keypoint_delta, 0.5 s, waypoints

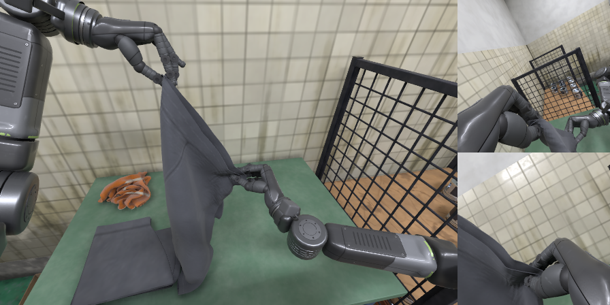R 20 353 411, -87 18 46, 35 -42 84, 0, tips 16 38 125, 22 50 126, 6 48 125, -12 47 122, -28 49 109. L -113 104 399, 50 87 -2, -81 46 -37, 0, tips 14 -37 124, 22 -49 125, 4 -48 126, -12 -47 122, -28 -88 110. Base. Head -9 34. Camera 1503, 0 57 82, 100 0 0

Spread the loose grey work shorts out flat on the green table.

R538475518498519483493507488t505540477i496476487m499489493r500500500l500501500 L509500492490504522488505527t506461479i496523488m501512493r500500500l500499500 B500500500
